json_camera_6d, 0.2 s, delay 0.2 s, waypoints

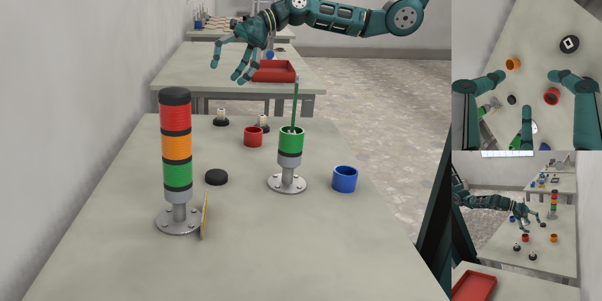R 13 -210 1018, -51 84 18, 84 44 31, 80, tips 0 -49 153, 42 24 153, -42 24 153. Base. Camera 424, 2 -91 -42
{"arm": {"position": [0.013, -0.210, 1.018], "rotation": [-0.182, -0.305, 0.935, 0.843, 0.441, 0.308], "gripper": 0.080, "thumb": [0.000, -0.049, 0.153], "index": [0.042, 0.024, 0.153], "middle": [-0.042, 0.024, 0.153]}, "base": [0.000, 0.000, 0.000]}

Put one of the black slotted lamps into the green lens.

{"arm": {"position": [0.004, -0.266, 1.081], "rotation": [0.028, -0.408, 0.912, 0.763, 0.598, 0.245], "gripper": 0.081, "thumb": [0.000, -0.049, 0.152], "index": [0.041, 0.023, 0.153], "middle": [-0.042, 0.024, 0.153]}, "base": [-0.001, 0.000, 0.000]}
